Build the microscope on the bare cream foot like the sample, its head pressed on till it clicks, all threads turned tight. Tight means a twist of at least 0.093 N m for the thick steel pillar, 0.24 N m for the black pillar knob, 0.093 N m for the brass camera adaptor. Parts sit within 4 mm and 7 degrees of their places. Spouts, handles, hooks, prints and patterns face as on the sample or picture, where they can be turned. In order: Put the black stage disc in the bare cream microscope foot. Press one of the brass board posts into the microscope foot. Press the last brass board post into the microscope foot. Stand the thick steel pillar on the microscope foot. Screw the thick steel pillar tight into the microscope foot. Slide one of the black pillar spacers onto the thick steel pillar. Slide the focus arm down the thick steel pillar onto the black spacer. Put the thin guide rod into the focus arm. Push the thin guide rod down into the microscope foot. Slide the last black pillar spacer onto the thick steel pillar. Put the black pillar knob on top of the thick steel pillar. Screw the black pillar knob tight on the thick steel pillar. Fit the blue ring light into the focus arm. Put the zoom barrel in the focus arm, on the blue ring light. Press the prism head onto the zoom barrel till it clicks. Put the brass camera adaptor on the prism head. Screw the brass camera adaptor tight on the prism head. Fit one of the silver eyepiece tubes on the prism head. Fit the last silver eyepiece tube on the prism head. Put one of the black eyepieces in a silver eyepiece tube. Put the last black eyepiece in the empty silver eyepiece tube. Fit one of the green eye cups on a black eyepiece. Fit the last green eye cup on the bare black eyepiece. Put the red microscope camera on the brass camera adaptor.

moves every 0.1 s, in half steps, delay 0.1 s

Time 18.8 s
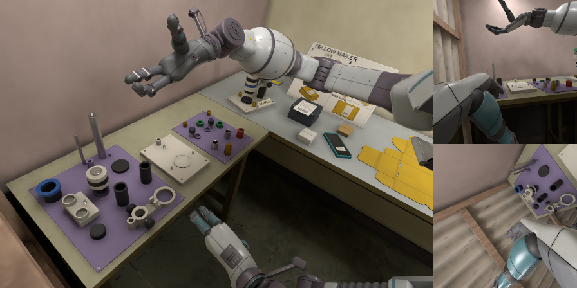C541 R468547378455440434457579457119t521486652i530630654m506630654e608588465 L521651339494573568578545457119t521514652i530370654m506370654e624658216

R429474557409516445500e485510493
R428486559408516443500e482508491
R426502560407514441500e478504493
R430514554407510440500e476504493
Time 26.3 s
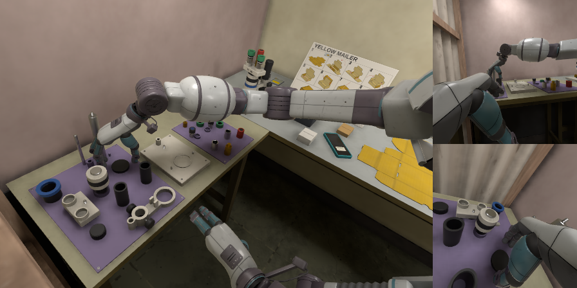C541 R440652393504600501402504480073t522511654i533604655m509604655e569607438 L521651339494573568578545457119t521514652i530370654m506370654e624658216

R501526504501500496500
R501514504
hold
Rm501501500
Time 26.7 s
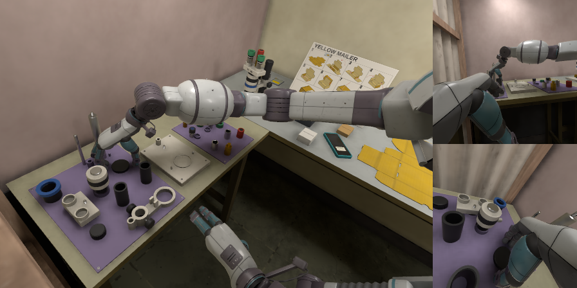C541 R440655393505600501402505480073t522511654i533605655m509604655e568608438 L521651338494573568578545457119t521514652i530370654m506370654e624658216

hold
R501508502
Rt500501500i500498500m500499500
R502504506499500503500t500504500i500495500m500495500
R505502507498500507500
R505500507498502507500t499504500i500495500m500495500
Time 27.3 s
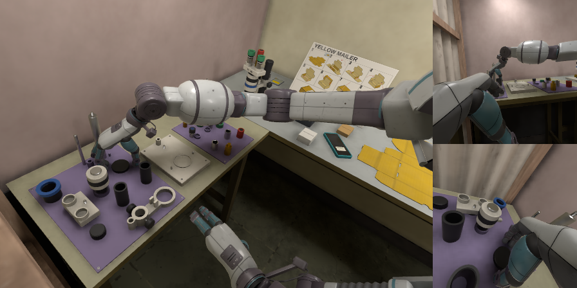C541 R440655394502600500402502480067t522514654i534601655m509601654e571609439 L521651338495573568578545457119t521514652i530370654m506370654e624658216

Rt499504500i500495500m500495500
R500498500500500500500i500495500m500495500
Rt500504500i500495500m500495500
Rt500504500i500495500m500495500
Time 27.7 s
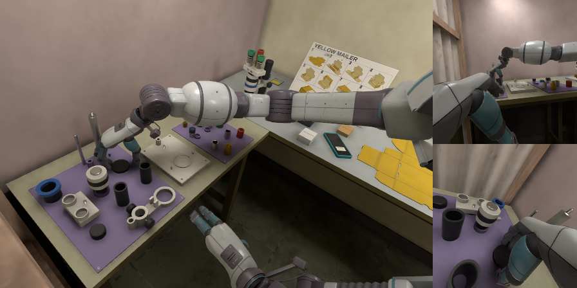C541 R440655394501600500402501480058t521517654i534596655m509596654e572609439 L521651339494573568578545457119t521514652i530370654m506370654e624658216

Rt500504500i500495500m500495500
R500500500t500504500i500495500m500495500
Rt500505500i500495500m500495500
Rt500500499i500501500m500499500
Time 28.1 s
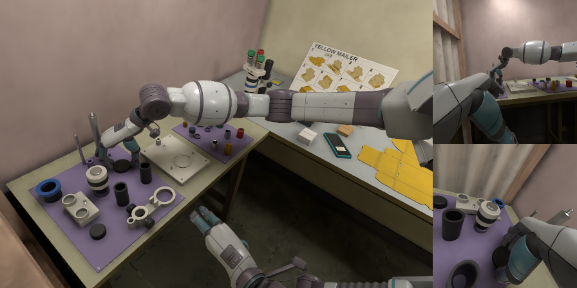C541 R440655394501600500402501480050t521520654i534591655m509590655e571609439 L521651339494573568578545457119t521514652i530370654m506370654e624658216

R500498500t501505499i500498500m500499500
R500488500t501510498i499496499m500497499
R500472500t501513498i499494499m500495498
R504452501i499494499
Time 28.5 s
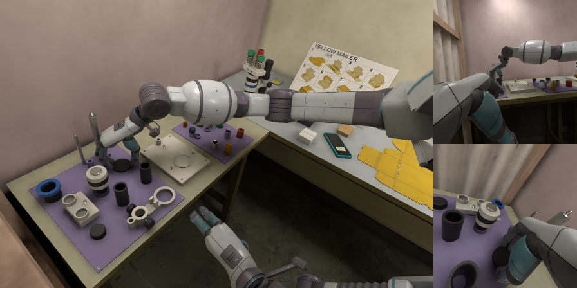C541 R440652394501600500402501480048t521522653i534591655m509590654e571609439 L521651339494573568578545457119t521514652i530370654m506370654e624658216

R511436502500502500500t501512499i499493499m500494499
R532426508e515468531
R553424513500504500500
R577440520500504500500
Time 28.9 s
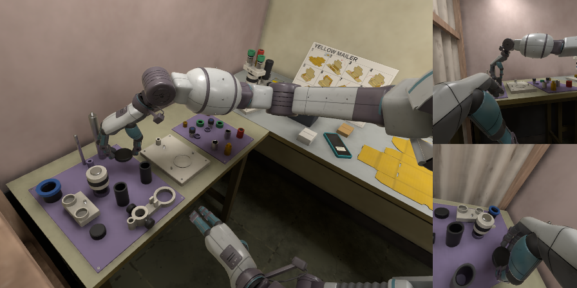C541 R446638396500600500402500482047t521522653i534591655m509589655e575603445 L521651338495573568578545457119t521514652i530370654m506370654e624658216

R595464522499504498500
R604488525499506498500
R605502527499506498500
R607518526499506498500e598494544
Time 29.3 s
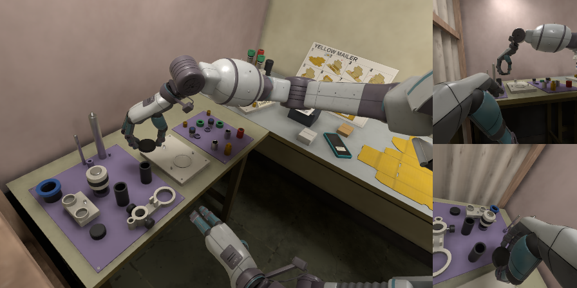C541 R467633400500600501401500486047t521522653i534591655m509589655e592602454 L521651339495573568578545457119t521514652i530370654m506370654e624658216

R602524526499504498500e599490540
R592534521499504498500e592492531
R576542518
R553550511
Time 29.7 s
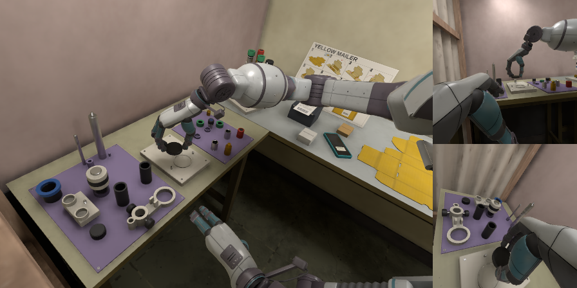C541 R488641404500600500401500489047t521522653i534591655m509589655e612601461 L521651339495573568578545457119t521514652i530370654m506370654e624658216

R528550507
R511542502
R504528501499500498500
R501512502
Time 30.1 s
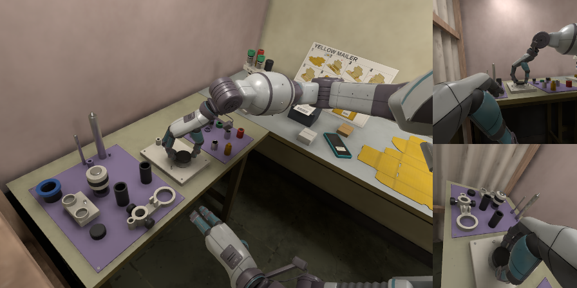C541 R490648404501600500401501489047t521522653i534591655m509589655e617603461 L521651339495573568578545457119t521514652i530370654m506370654e624658216

R500504500
hold
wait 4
R499498498t500512498m499494498
hold
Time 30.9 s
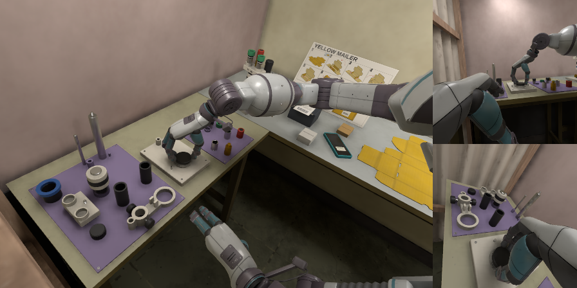C541 R490649404501600500401501489047t521522653i534591655m509589655e617603460 L521651339494573568578545457119t521514652i530370654m506370654e624658216

hold
hold
R498504501501500502500
R496508501
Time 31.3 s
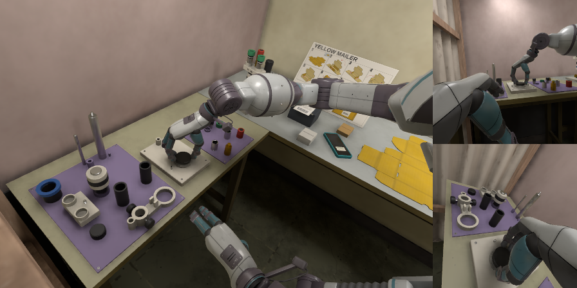C541 R490648404501600500401501489047t521522653i533590655m508589654e617603460 L521651339494573568578545457119t521514652i530370654m506370654e624658216

R496510501
R498508501
R500508500
R500506500
